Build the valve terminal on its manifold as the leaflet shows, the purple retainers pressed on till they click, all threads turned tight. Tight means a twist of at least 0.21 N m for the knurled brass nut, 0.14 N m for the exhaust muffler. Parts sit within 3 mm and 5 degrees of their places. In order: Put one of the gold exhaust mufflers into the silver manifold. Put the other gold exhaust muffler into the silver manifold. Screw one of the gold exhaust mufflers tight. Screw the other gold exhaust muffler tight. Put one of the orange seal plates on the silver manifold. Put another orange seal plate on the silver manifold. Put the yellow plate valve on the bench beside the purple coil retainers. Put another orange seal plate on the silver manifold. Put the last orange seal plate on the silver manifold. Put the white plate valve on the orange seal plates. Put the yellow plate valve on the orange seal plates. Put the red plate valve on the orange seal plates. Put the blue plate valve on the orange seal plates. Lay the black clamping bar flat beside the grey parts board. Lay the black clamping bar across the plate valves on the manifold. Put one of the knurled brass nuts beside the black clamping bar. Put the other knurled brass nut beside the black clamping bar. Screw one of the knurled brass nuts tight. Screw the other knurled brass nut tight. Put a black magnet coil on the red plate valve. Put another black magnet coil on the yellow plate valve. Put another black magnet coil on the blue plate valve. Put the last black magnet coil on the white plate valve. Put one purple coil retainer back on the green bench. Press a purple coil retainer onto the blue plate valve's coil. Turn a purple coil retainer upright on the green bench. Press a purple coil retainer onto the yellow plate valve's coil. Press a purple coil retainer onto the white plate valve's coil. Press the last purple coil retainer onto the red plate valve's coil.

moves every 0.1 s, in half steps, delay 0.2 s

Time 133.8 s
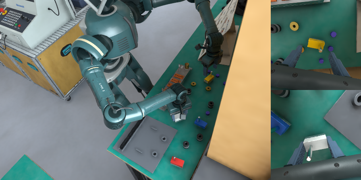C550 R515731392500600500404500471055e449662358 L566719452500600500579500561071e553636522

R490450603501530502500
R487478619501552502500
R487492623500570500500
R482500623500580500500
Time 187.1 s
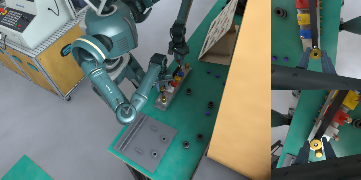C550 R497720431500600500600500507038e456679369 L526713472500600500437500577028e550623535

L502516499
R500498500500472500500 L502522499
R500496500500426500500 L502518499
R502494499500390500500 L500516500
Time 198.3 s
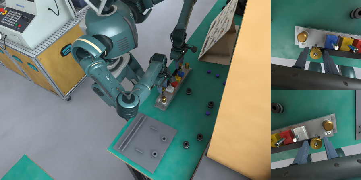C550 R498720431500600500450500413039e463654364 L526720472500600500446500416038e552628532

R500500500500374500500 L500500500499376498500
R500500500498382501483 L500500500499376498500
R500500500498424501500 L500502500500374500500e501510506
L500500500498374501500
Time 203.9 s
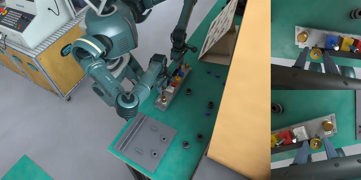C550 R497720430500600500450500413039e463654364 L526720472500600500446500416038e552631534

R500500500500374500500 L500500500500376500500
R500500500498382501500e508476502 L500500500498384501500e499510503
R500500500500424500500 L500500500500424500500
R500500500500470500500
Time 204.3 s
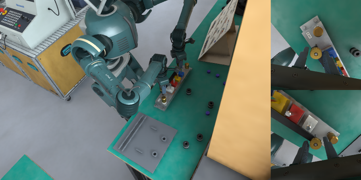C550 R498720430500600500536500407039e464650364 L526720472500600500531500405038e552633535

L500500500500494500500
hold
hold
R500500500500500500483 L500500500500452500500
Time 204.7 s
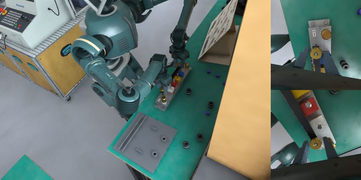C550 R497720430500600500565500424039e465648365 L526720472500600500561500421038e552634536

L500500500500402500500
L500500500499378498500e501510506
R502500499500510500500 L500500500499376498500
R502500499500550500500 L500500500500374500500
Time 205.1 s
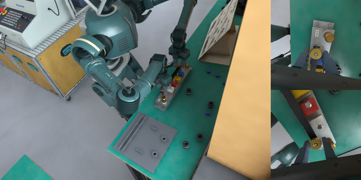C550 R497720431500600500565500424030e465648365 L526720472500600500584500445038e552635536

R500500500500596500500 L500500500498374501500e499508503
R500500500500620500490 L500502500500376500500
R500500500500624500500 L500500500499376498500
R500500500500624500500 L500500500499374498500
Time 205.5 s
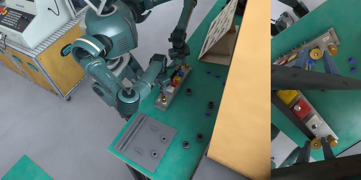C550 R497720430500600500536500407029e465649365 L526720472500600500595500531038e552637537

R500500500500626500500 L500500500500374500500e500510504
R500500500500626500500 L500500500500376500500
R500500500500626500500 L500500500500376500500
R500500500500624500500 L498500501499376498500e499514503
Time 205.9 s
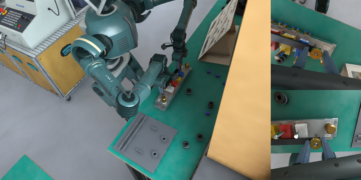C550 R497720430500600500450500413029e463654364 L526720472500600500536500593038e552640538

R500500500499624498500 L500500500499382498482
R501500502499626498500 L500500500500424500500
R501500502500626500500 L502500499498470501500
R503500501502624499500e494518501
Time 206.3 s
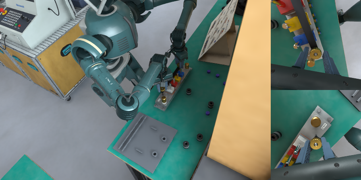C550 R497720430500600500401500484029e462658364 L526720472500600500452500588034e552643539

R503500501501624497500 L500500500500508500500
R503500501501626497500 L500500500500550500500e502490495
R502500499499626498500 L500500500500596500500
R502500499499626498500 L500500500500620500500
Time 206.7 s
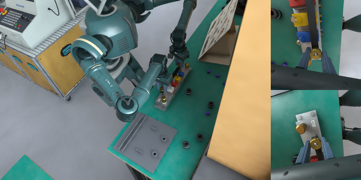C550 R497720430499600500426500567029e461663365 L526720472500600500442500581029e552643539

R502500499499624498500 L500500500500624500500e500484496
R502500499499624498500 L500500500502624499500
R502500499499626498500 L500500500502626499500
R502500499499626498500 L500500500502626499500e501486493
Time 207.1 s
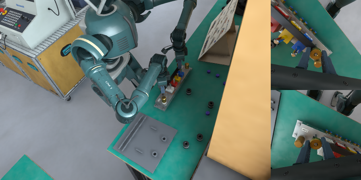C550 R497720431499600500506500600029e459668366 L526720472500600500514500599029e552641539

R502500499499626498500 L500500500502626499500
R502500499500624500500 L500500500502624499500
R502500499500616500510 L500500500502624499500e500488491
R502500499500576500509 L499500498502626499500
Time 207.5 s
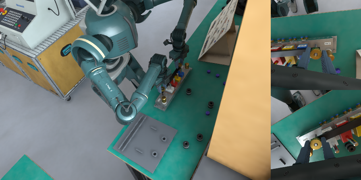C550 R497720431500600500581500558029e457675368 L526720472500600499586500551029e552638538

R500502500500530500500 L499500498502626499500e501484488
L499500498500626500500
R498500501500492500500 L499500498500624500500
R498500501500450500500 L499500498500624500500e499488494
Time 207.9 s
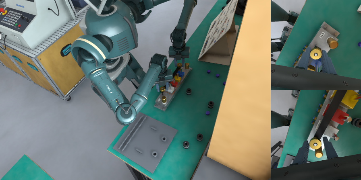C550 R498720431500600500600500506038e456679369 L526720472500600500594500465029e552635536

R500500500500404500500 L499500498501626502500
R499500498500380500500 L499500498501626502500
R499500498500376500500 L497500499502626499500e500488491
R500500500500376500500 L497500499502624499500
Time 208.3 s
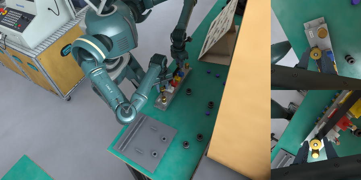C550 R497721431500600500592500539038e457676368 L526720472500600500532500405029e552633535

R500500500500376500500e511466492 L497500499503624501500
R500498500500374500500 L498500501503626501500
R500498500500374500500 L498500501503626501500e499486489
R500500500500374500500 L498500501502626499500
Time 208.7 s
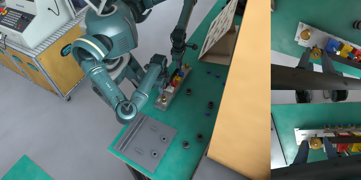C550 R498721431500600500528500596038e459670366 L526720472500600500447500415029e552631534

R500500500500376500500 L498500501502616499510
R500500500500376500500 L500500500500576500500
R500500500500376500500 L500500500500530500500
R500500500500374500500
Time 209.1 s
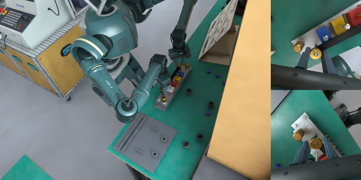C550 R498721430500600500443500582038e460664365 L526720472500600500401500487035e552629533

R500500500500374500500 L500500500502492499500
R500498500498376501500 L500500500500450500500e500498500
R501500502500376500500 L500500500500404500500
R500500500500374500500e510470501 L500500500500380500500
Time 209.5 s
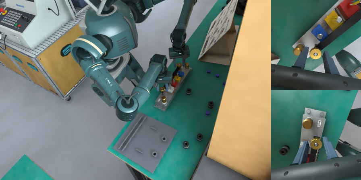C550 R498721430500600500400500507038e462659364 L526720472500600500400500499039e552629533

R500500500500374500500 L502500499500376500500
R500498500498376501500 L502500499499376498500e502508508
R500500500498376501500 L500500500499374498500
R500500500500376500500 L498500501500374500500e501508502
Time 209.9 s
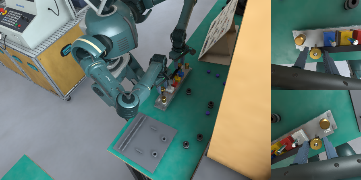C550 R498720430500600500432500426038e463654364 L526720472500600500428500430039e552631534

R500500500501374502500 L500500500498374501500
R500500500500374500500 L500500500497376499500
R500500500500384500500 L500502500500376500500e501512506
R500500500500424500500 L500500500500376500500
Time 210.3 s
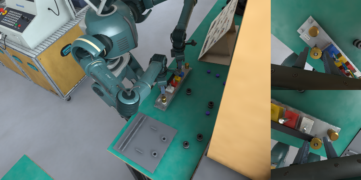C550 R498720430500600500515500401038e465650365 L526720472500600500510500400039e552633535

R500500500500470500483 L500500500500374500500
L500500500499374498500e501510506
L500500500499376498500
L500500500499376498500e501508506
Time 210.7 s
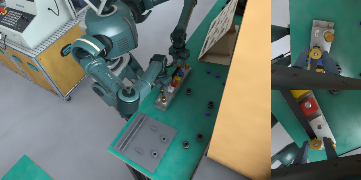C550 R498720430500600500565500424035e465648365 L526720472500600500583500445039e552636536

R500500500500508500500 L500500500498374501500
R500500500500548500500 L500500500498374501500e499506503
R500500500500592500490 L500500500500376500500
R500500500500618500500 L500500500500376500500
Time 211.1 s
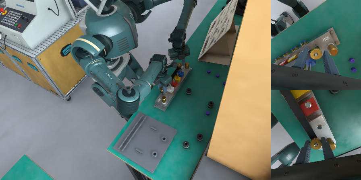C550 R497720431500600500564500423029e465648365 L526720472500600500595500531039e552638537

R500500500500622500500 L500500500500374500500
R500500500500622500500 L500500500500374500500e500510504
R500500500500622500500 L500500500500376500500
R500500500500622500500 L500500500499376498500
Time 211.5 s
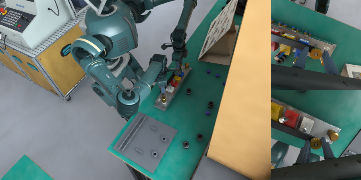C550 R497721430500600500494500400029e464651364 L526720472500600500536500593039e552640538

R500500500500622500500 L500500500499384498482e500512504
R500500500500622500500 L501500502500424500500
R501500502500622500500 L500500500
R501500502502622499500 L500500500500494500500
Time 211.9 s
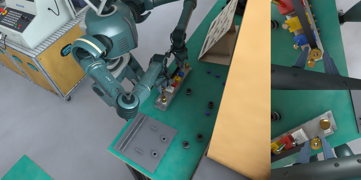C550 R497721430500600500420500440029e463656364 L526720472500600500452500588037e552643539

R501500502502614499500e496512500
R501500502500574500500
R503500501500530500500 L500500500500502500490
hold
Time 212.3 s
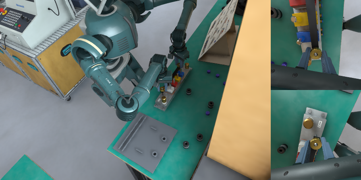C550 R497721430499600500402500521029e462660364 L526720472500600500440500580029e552643539

hold
hold
hold
R503500501499548498500 L500502500500548500500
R503500501499596498500e498510501 L500502500500596500500e502488495
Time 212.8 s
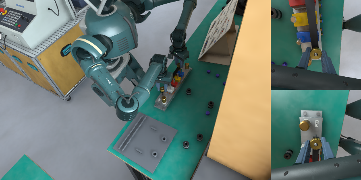C550 R497721430499600500406499534029e462660364 L526720472500600500441500580028e552643539

R503500501501620497500e490530503 L500502500500620500500
R503500501501614497500 L500502500500622500500
R503500501499574498500 L500502500502622499500
R503500501499530498500 L500502500502622499500e502486495
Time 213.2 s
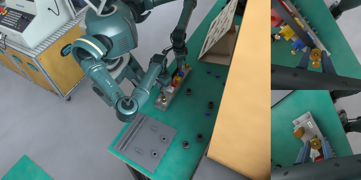C550 R497721430499600500445500584029e461663365 L526720472500600500501500600028e552641539

L500502500503622501500
R503500501499508498500 L500502500503622501500
R503500501499546498500 L500502500502622499500e501488493
R503500501499582498500 L500502500500622500500
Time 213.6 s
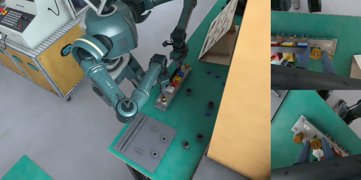C550 R497721430499600500466500594029e460666365 L526720472500600500577500563028e552639538

R503500501499568498500 L500502500500622500500e499488489
L499502498502624499500
R502500499499506498500 L499502498502624499500
L499502498500622500500e500486491
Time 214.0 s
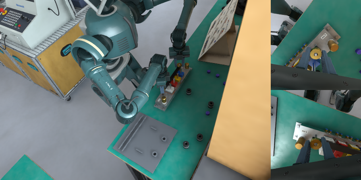C550 R497721431499600500508500600029e459669366 L526720472500600500598500482028e552636537

L499502498500622500500
R502500499500506500500 L499502498501622502500
R502500499500548500500 L499502498501622502500
R502500499499592498500 L499502498501622502500e500488496
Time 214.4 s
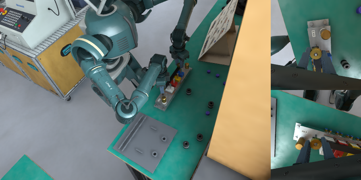C550 R497721431500600500509500600029e459668366 L526720472500600500549500413028e552634535

R502500499499616498500 L500500500501622502500
R502500499500622500500 L498500501503622501500
R502500499500624500500 L498500501502622499500e499488489
R502500499500616500500 L500500500502616499500
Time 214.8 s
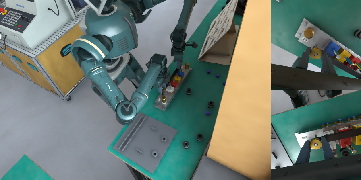C550 R497721431500600500566500575029e458672367 L526720472500600499465499406028e552632535

R501500497500574500500 L500500500502574499500
R501500497499530498500 L500500500502530499500
hold
R502500499 L500500500500504500500
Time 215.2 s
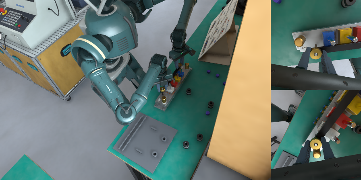C550 R497721431500600500598500520029e456678369 L526720472500600500416500446028e552630534

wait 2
R502500499500514500500 L500500500500552500500
R502500499500526500500e500500500 L500500500500592500500
R500500500500522500500 L500500500500574500500
L500500500500532500500
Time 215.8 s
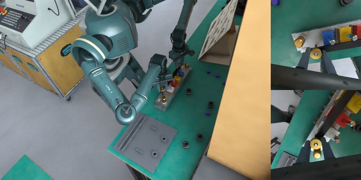C550 R497721430500600500599500516029e456678369 L526720472500600500410500457028e552630534

hold
hold
R501500502500502500510
hold
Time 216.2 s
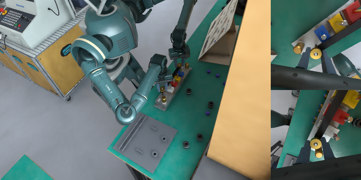C550 R497721430500600500600500507029e456678369 L526720472500600500401500488028e552629534

hold
hold
R499496498
R500472496500490500500e507480492
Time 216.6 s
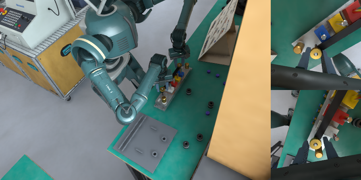C550 R498721431500600500600500506039e456678369 L526720472500600500401500488028e552629534

R505450488502474499500e512450480
R512452467503444501500e501434468
R518470445504418503504e481446465
R523486433504404503500
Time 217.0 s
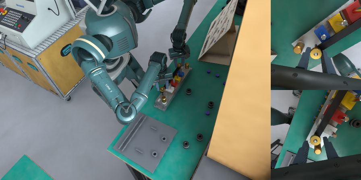C550 R498715430500600500599500514039e458673367 L526720472500600500401500488028e552629534

R523494433503400501500
R524500435501398502500
R525504437501398502500
R527508440500400504500
